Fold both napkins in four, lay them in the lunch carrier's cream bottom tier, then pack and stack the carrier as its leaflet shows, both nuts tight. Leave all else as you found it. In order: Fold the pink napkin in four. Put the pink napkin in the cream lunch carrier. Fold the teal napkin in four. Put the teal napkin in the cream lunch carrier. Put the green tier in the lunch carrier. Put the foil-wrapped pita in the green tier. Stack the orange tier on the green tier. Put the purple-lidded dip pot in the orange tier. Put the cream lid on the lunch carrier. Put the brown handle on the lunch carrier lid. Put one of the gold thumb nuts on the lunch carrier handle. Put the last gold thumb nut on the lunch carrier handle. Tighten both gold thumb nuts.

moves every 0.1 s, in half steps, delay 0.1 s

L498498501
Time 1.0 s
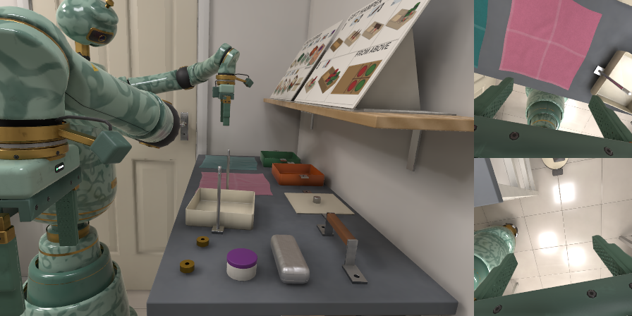C513 R449553320500600500511500401110e461520388 L491531503500600500510500401110e449492561

E510497
R498498501 E535490
L500500500 E567480
E592473
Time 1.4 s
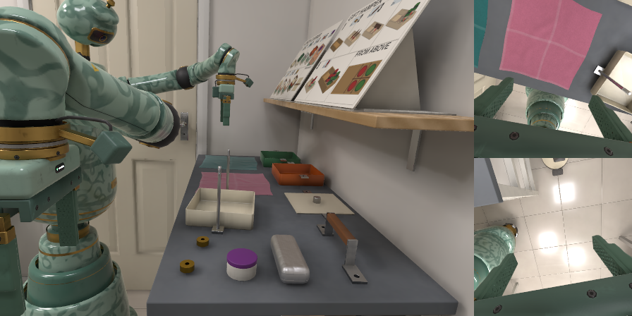C513 R449553320500600500511500401110e461520388 L491531503500600500510500401110e449491561

E599471
E583476
E552485
hold
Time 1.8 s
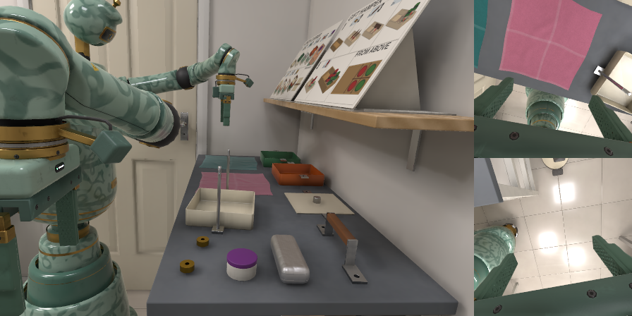C513 R449553320500600500511500401110e461520388 L491531503500600500510500401110e449492561

hold
hold
hold
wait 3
B503501496
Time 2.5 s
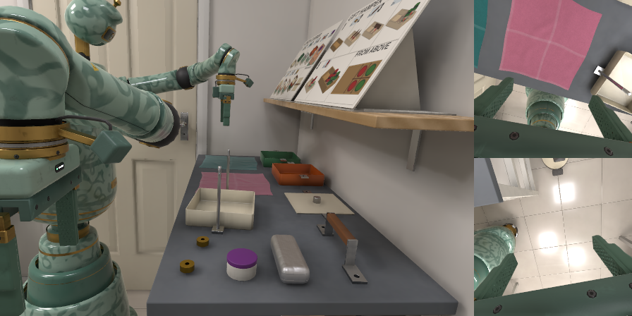C513 R449553320500600500511500401110e461520388 L491531503500600500510500401110e449492561

B508504491
B513506485
B516507480
B520509476
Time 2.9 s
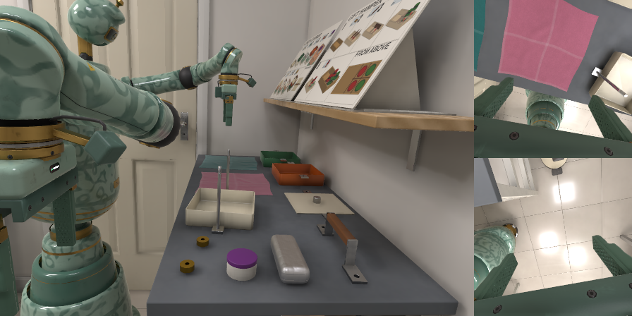C513 R448553320500600500509500400110e462520388 L495531502500600500508500400110e454492561

B522510474
B523510472
B522509473
B522509475
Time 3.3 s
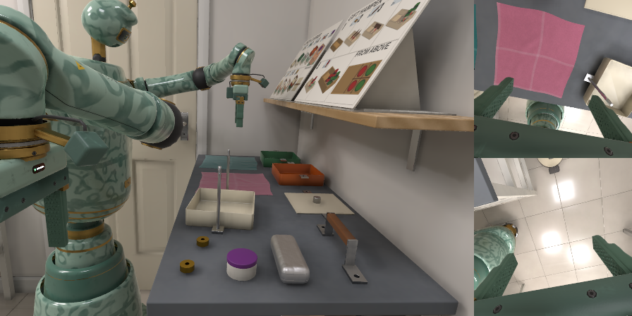C513 R444553319500600500501500400110e463520385 L505531497500600500500500400110e469492558

B520509477
B515507482
B511505487
B506503493
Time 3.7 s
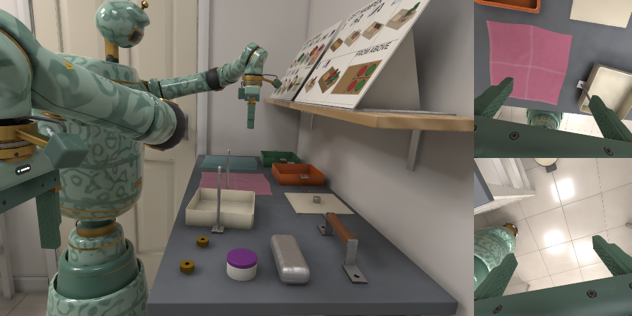C513 R442553318500600500495500400110e465520383 L514532492500600500494500400110e481492555

hold
hold
hold
hold
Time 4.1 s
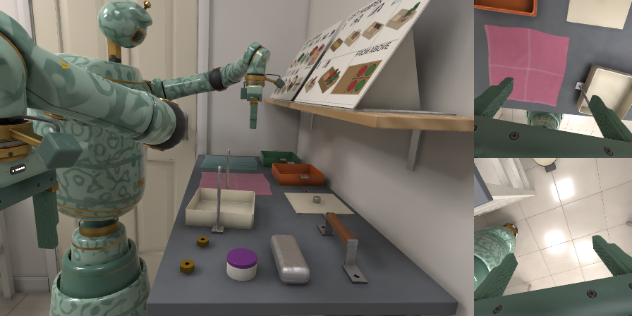C513 R441553318500600500493500400110e465519383 L515531490500600500493500400110e484492555

hold
R498494500 L498494500e496490502
R498482500e496480502 L496480500e488460501
R496468500e492462505 L496464500e480434499
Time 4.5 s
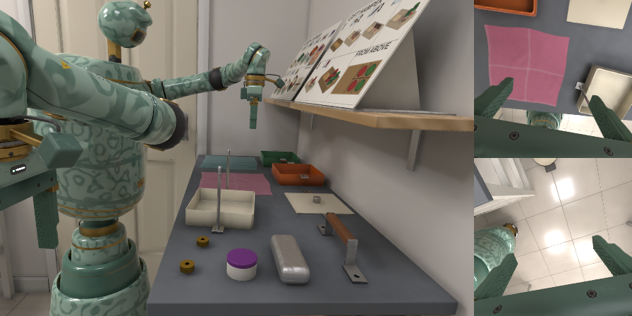C513 R441553318500600500493500400110e465519383 L515531490500600500493500400110e484491555

R496454500500500498500e490450505 L496450500500500498500e476422496
R496444500e490444505 L496444500e478426493
R500444500e490446505 L500446500e482436493
R500452502e490452505 L500452500e484446493
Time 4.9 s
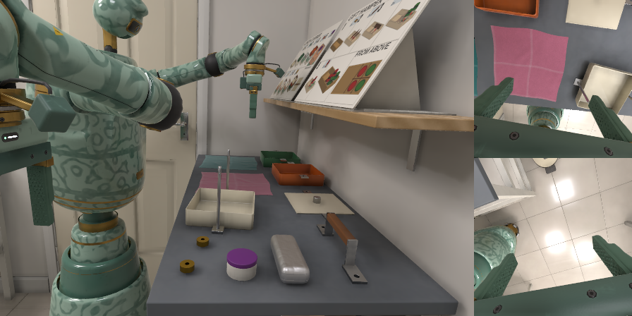C513 R440544318501600500493500400110e463509383 L514521490501600501493501400110e479476554

R500458502e490458505 L500458502e488452495
R500456500e490454505 L500456502e485450493
R500458500e490458505 L500460500e487454493
R500458500e490456505 L500458500e489454493
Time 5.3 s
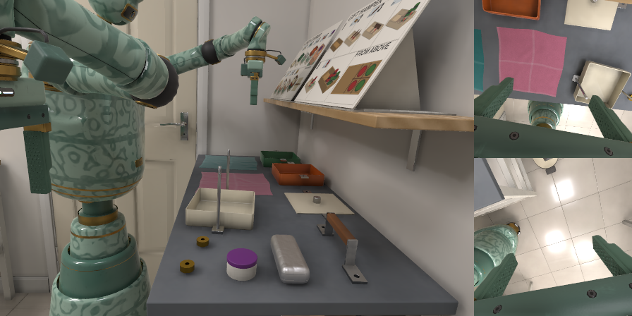C513 R440534318501600500493500400110e461499384 L514512491500600501493501400110e476465552

R500464500e490462505 L500466500e492458495
R500478500500500502500e492474505 L500478500e494470496
Le498488498
L502500502500500502500
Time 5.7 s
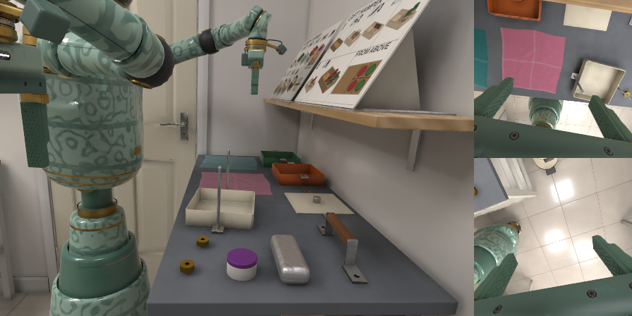C513 R440527318501600500493500400110e459491385 L515505490501600501493501400110e474456551

hold
L500496500
hold
L498498502
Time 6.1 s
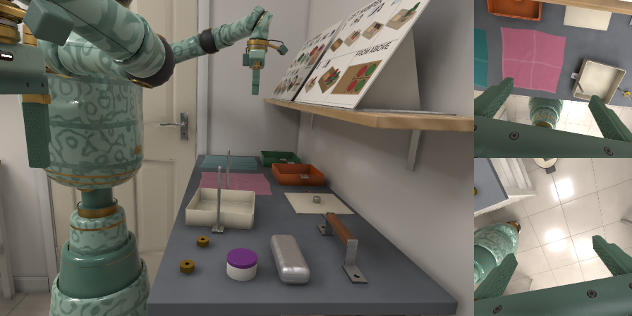C513 R441527318500600500493500400110e459491385 L515505490499600501493501400110e474456551

L501508512500504498500
L506528530504512498500
L508550554508520495500
L507572576510530493500e502538566
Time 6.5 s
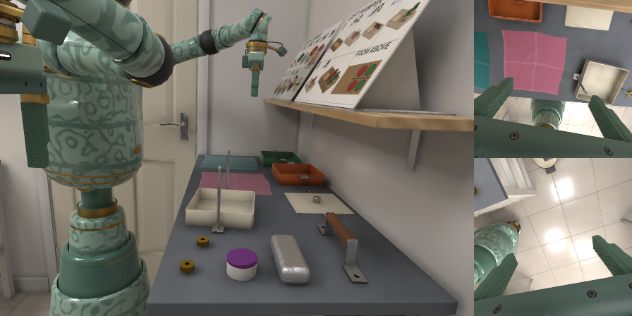C513 R441527318500600500493500400110e459491385 L515508493501600502489502401110e475458553

L502592594512540493500e497546582
L491608607512550493500e488556595
L476618614514558495500e479564604
L457618613514564495500e467568606
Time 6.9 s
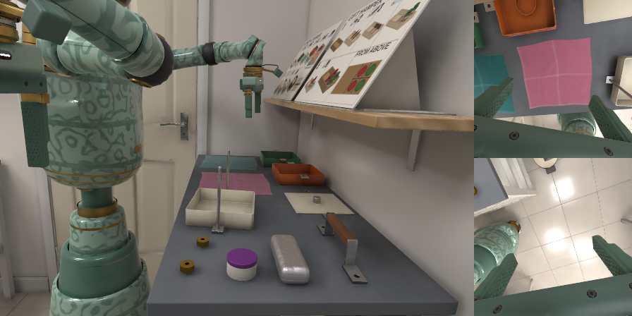C513 R441527318500600500493500400110e459491385 L516526512507599508462510408110e474468570

L441612606512570495500e451566609
L424602591508570495500e441562602
L413588576506570496500e430554597
L408570558504566496500
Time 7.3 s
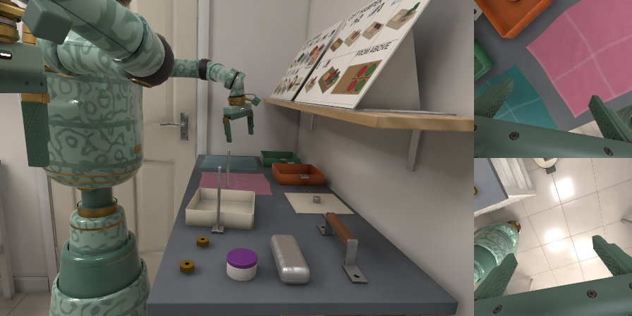C513 R441527318500600500493500400110e459491385 L505550534516598511424519438110e464482592

L411552542504558496500
L420534527502548496500
L435520516500538496500
L456512509498524498500
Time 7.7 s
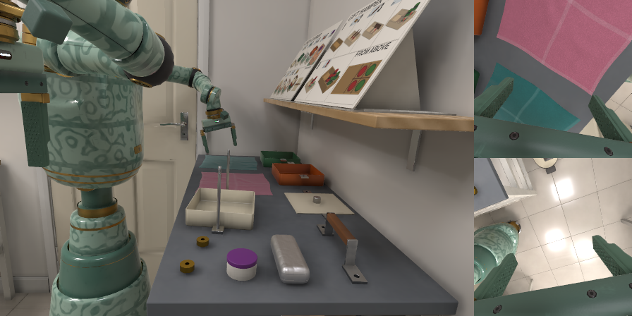C513 R441527318500600500493500400110e459491385 L487562544523597504406523476110e450490608

L476506506500514500500
L492502503500504500500
L498500500
hold
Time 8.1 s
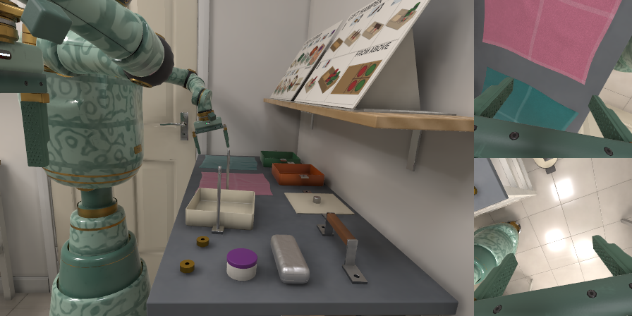C513 R441527318500600500493500400110e459491385 L481564545524597501404524488110e445491611

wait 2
R500498500
R498494500496500502500
R498490498494498506500
R498486498493498511500
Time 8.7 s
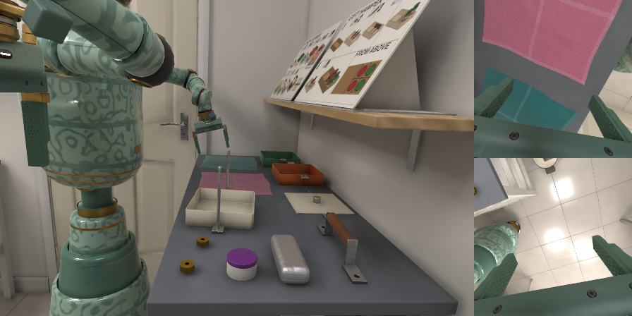C513 R441527318500600499493499400110e459491386 L481564545524597501404524488110e445491611

R498482496491498513500
R498478496487496515500
R500474496485496519500e505524516
R504470498483496521500e503532516
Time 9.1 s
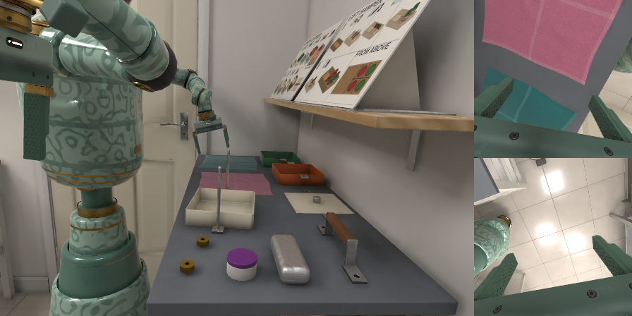C513 R440523317491599492496491400110e460494388 L481564545524597501404524488110e445491611

R508466499482494523500e503532520
R510462503478492526500e506532524
R516458507476490526500e506536528
R527456510474488528500e504540530
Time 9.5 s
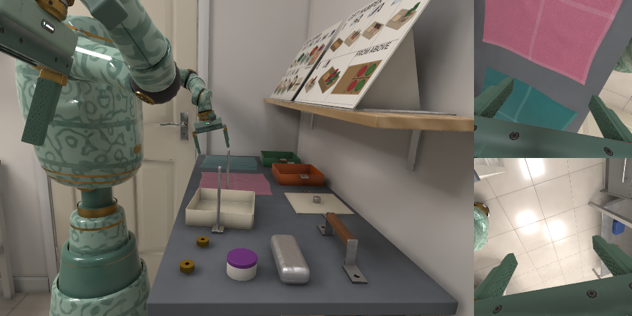C513 R442516317475594478503478403110e461500392 L481564545524597501404524488110e445491611

R535454516472488530500e500542532
R544454523470486530500e498546536
R552454533468482530500e497550540
R559458542466480530500e493554543
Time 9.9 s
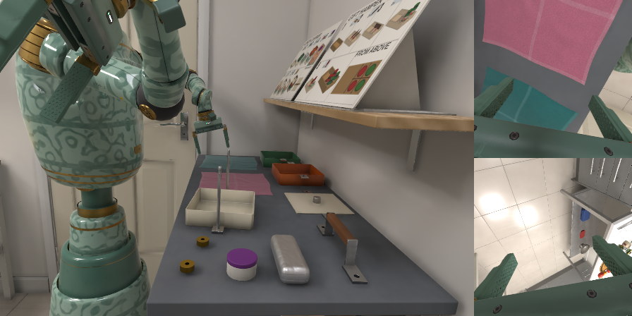C513 R449507321459580456518460410110e461509399 L481564545524597501404524488110e445491611

R568460552466478530500e487556543
R574464559464476530500e481558541
R576470563462472531500e474560534
R574474559460470533500e465562520
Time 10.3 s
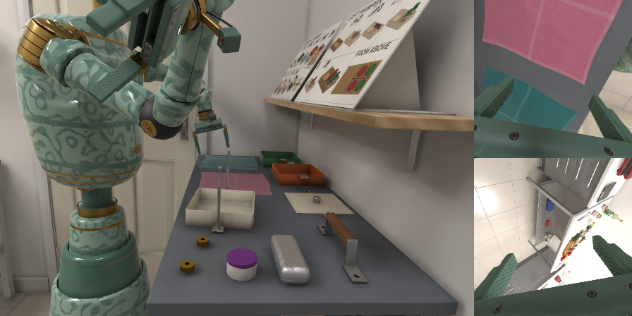C513 R463498331453556432542446427110e459520408 L481564545524597501404524487110e445491611

R567476550456472539500e456562495
R558476528451474547500e443558458
R546478501450476557500e429550423
R535484478452482563500e419532399
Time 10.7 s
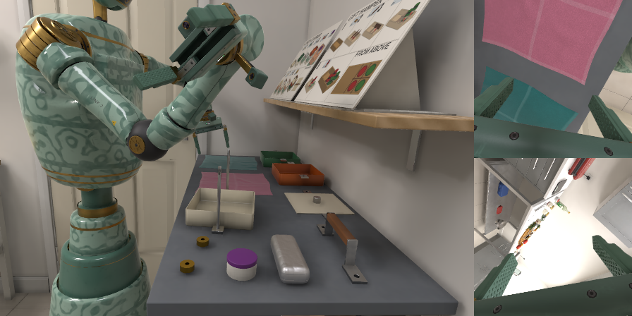C513 R478493342459518410570443457110e450533408 L481564545524597501404524488110e445491611

R526492466454488567500e414514389
R521500460454492569500e412500390
R520504463455496573500e409486392
R516500469451500579500e407468394
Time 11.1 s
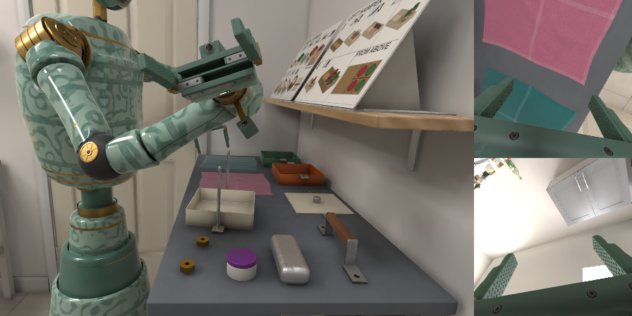C513 R484492337472469409594473480110e433537387 L481564545524597501404524488110e445491611

R515488481445504584500e409452400
R520474503434510591500e414434406
R530462532420516594500e420420413
R543464569402520597500e427404423
